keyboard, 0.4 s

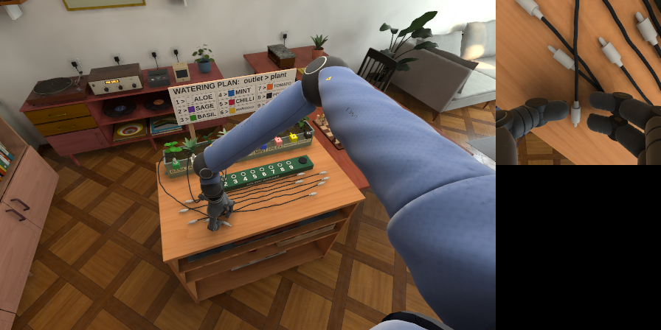R -114 894 508, 5 100 5, 47 -7 88, 22, tips 0 -23 159, 15 22 160, -15 22 160. Base. Camera 920, 0 73 68, 100 0 0

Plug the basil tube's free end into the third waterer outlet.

> a1 f18 s1 i1 q1 j3 x9 thumb 0 5 0 index 0 -6 0 middle 0 -4 0
